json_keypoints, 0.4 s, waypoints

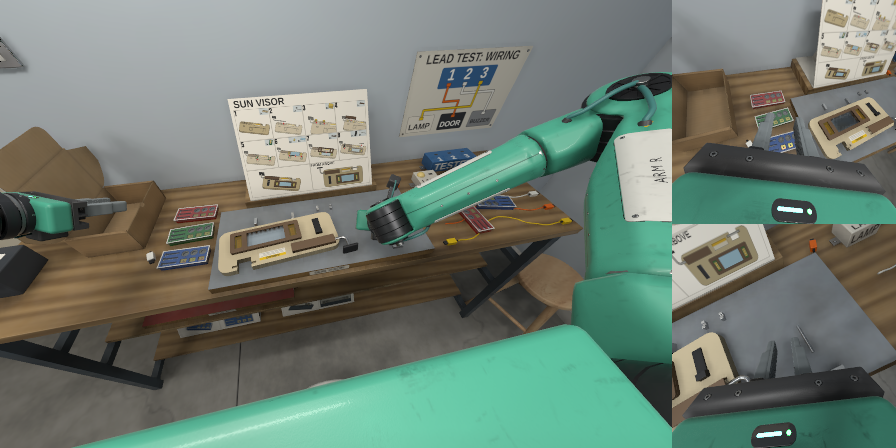R 536 -210 85, 65 -17 -74, -29 -96 -3, 22. L 558 365 240, 73 -34 -59, -42 -91 -1, 30. Base. Head -12 48. Camera 131 -14 561, 65 -14 -74, -20 -98 0
{"right": {"points": [458.2, -189.6, 174.0, 542.4, -190.0, 86.0, 530.5, -229.9, 84.7]}, "left": {"points": [469.7, 405.6, 310.7, 547.0, 342.4, 239.8, 568.3, 387.6, 240.2]}, "base": [0.0, 0.0, 0.000], "head": [-0.205, 0.836]}

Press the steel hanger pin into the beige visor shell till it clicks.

{"right": {"points": [441.4, -253.0, 163.9, 526.7, -230.1, 80.0, 527.7, -271.8, 80.1]}, "left": {"points": [469.6, 404.4, 310.9, 546.9, 341.3, 239.8, 568.1, 386.5, 240.2]}}
